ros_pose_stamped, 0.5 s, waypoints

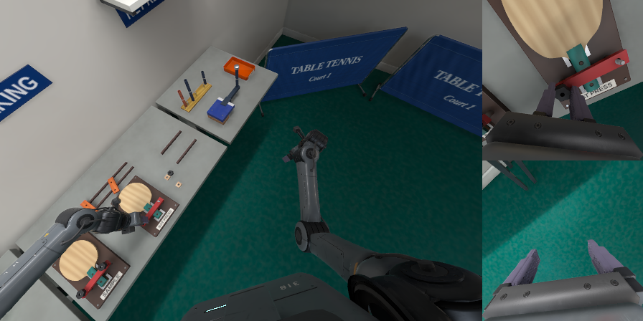R 473 -355 95, 17 9 -98, 37 -93 -2, 94. L 333 433 69, 1 0 -100, 8 -100 0, 30. Base. Camera 214 -13 864, 35 -9 -93, -24 -97 0
right_pose: {position: {x: 0.4731, y: -0.3548, z: 0.0953}, orientation: {x: -0.978, y: -0.185, z: -0.090, w: 0.029}}
right_gripper: {position: 0.0940}
left_pose: {position: {x: 0.3334, y: 0.4328, z: 0.0687}, orientation: {x: 0.999, y: 0.039, z: 0.004, w: 0.001}}
left_gripper: {position: 0.0296}
base: {forward: 0.0000, left: 0.0000, turn_left: 0.000}

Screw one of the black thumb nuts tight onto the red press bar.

right_pose: {position: {x: 0.4725, y: -0.3553, z: 0.0952}, orientation: {x: -0.978, y: -0.185, z: -0.090, w: 0.029}}
left_pose: {position: {x: 0.3310, y: 0.4308, z: 0.0686}, orientation: {x: 0.946, y: -0.324, z: -0.001, w: 0.001}}
left_gripper: {position: 0.0000}
base: {forward: -0.0001, left: 0.0001, turn_left: 0.000}
